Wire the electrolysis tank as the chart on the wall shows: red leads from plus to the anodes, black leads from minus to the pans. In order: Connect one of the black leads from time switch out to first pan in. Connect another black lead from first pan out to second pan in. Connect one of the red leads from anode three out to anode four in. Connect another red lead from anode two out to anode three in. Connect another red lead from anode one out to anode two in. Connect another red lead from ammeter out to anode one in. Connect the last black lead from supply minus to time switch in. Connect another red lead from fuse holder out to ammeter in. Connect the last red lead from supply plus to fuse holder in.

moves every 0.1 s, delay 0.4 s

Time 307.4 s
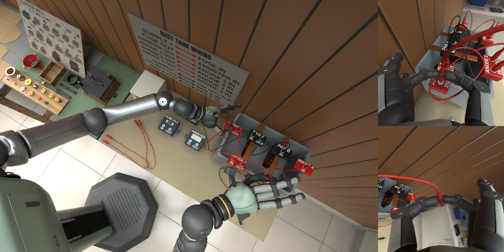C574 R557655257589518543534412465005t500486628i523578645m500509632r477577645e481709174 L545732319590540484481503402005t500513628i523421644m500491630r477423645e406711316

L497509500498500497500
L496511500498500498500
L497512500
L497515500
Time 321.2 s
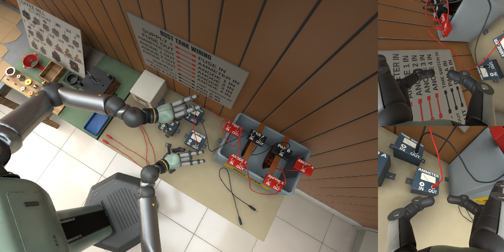C574 R498770296567554551573440466022t500479629i523602630m500519630r477602630e467724180 L499720328588541522461591486022t500521629i523398629m500481630r477398630e363707341

B499502508
B499505520
B498508535
B496511548
B495514559
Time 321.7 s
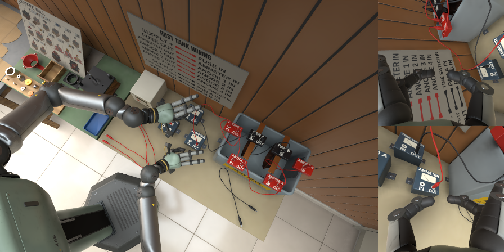C574 R497771297567554551573441467022t500479629i523602630m500519630r477602630e467724181 L498720329588541523461591485022t500521629i523398629m500481630r477398630e362707342

B494516567
B494516573
B494516573
B494516571
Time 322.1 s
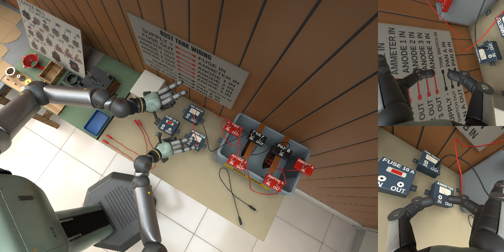C574 R481771317559554560577441477022t500479629i523602630m500519630r477602630e466724198 L478720349584541534463591480022t500521629i523398629m500481630r477398630e341707343

B494515567
B495513559
B496512549
B498509536
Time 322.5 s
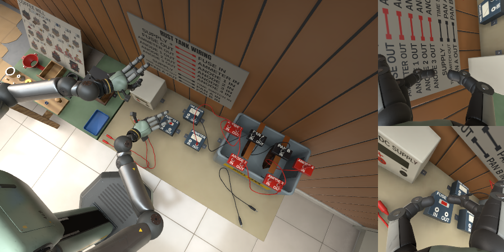C574 R449771344545554571580440494022t500479629i523602630m500519630r477602630e461724225 L438720374575541552469591473022t500521629i523398629m500481630r477398630e306707338

B499505522
hold
hold
hold
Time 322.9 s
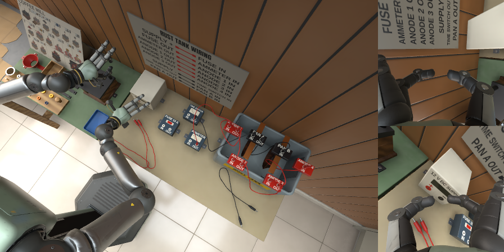C574 R423770358534554577580440506022t500479629i523602630m500519630r477602630e453724242 L409720387566541562473591468022t500521629i523398629m500481630r477398630e284707331

hold
hold
hold
hold
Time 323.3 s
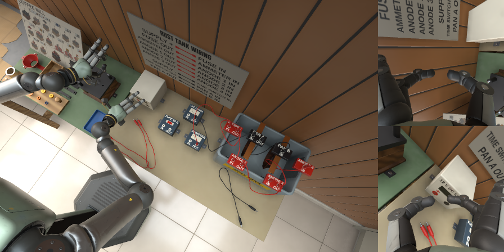C574 R422771359533554578580441507022t500479629i523602630m500519630r477602630e453724244 L407720387565541563474591468022t500521629i523398629m500481630r477398630e282707330

hold
R500497493499499498500
R500495487497497496500
R500496487493494493500
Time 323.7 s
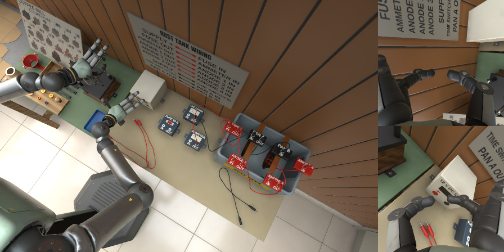C574 R421771359533554578580440507022t500479629i523602630m500519630r477602630e453724244 L406720388565541564474591468022t500521629i523398629m500481630r477398630e282707330

R500497489490492490500
R499497491489491488500
R500497491489490488500
R500498491489490488500
